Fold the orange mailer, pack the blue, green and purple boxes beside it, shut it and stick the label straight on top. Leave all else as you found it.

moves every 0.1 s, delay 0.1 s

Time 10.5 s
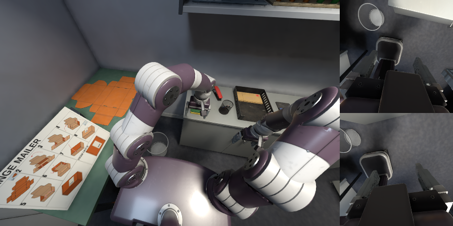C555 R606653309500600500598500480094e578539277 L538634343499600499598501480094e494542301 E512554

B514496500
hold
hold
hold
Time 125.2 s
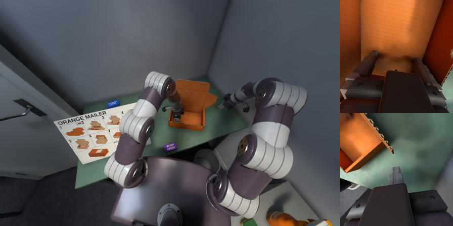C555 R589648375473593527556492582000e580559308 L520680365518598496482499402093e492567332 E512554

R501498523506482498500
R499498518507485498500
R496498514506489498500
R494499511505491498500
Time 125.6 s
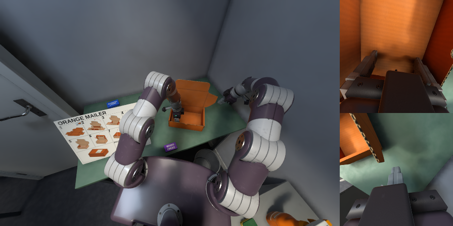C555 R589647383469591526535485593000e582565312 L520680365518598496482499402093e492567332 E512554

R492499510505491498500
R485499508505489498500
R479500505504488499500
R480500502
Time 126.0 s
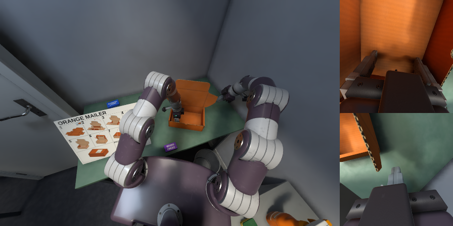C555 R584647387467590528520478595000e579565313 L520680365518598496482499402093e492567332 E512554

R485500502500497500500
R492500501
R497500501499500501500
hold
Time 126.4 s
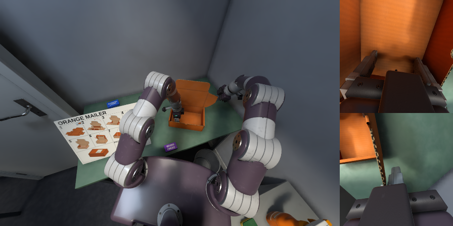C555 R579647387466590527515477596000e578565314 L520680365518598496482499402093e492567332 E512554

hold
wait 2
R499501502
hold
hold
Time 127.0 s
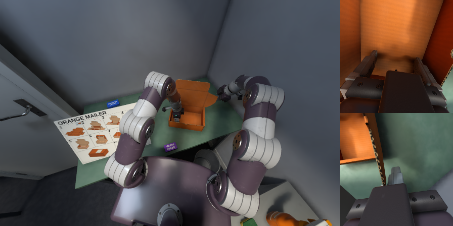C555 R579647387465590526516478596000e578565314 L520680365518598496482499402093e492567332 E512554

R499500501
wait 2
R502500490497503500500
R504500479494505500500
R499499474492505498500
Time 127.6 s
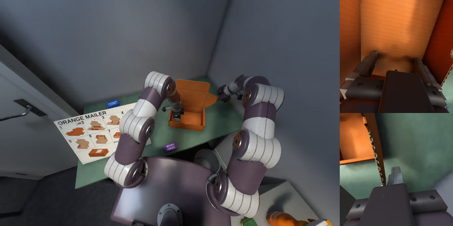C555 R580647385466591525519480596000e578563312 L520680365518598496482499402093e492567332 E512554

R491500474492504495500
R483500477496503493500
R478500480502502491500
R474500485507503489500
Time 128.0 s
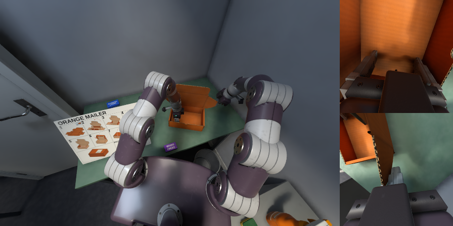C555 R577647376472594520523486596000e574557308 L520680365518598496482499402093e492567332 E512554

R471500489509503489500
R470500494507503490500
R470500499505504491500
R472500505502504492500
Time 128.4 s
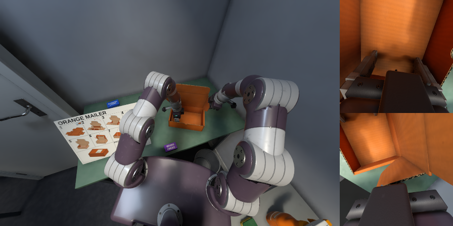C555 R565647371490594532525471592000e561548300 L520680366518598496482499402093e492567332 E512554

R473499512500504493500
R476500518498503493500
R480500522498503494500
R486500525499503495500
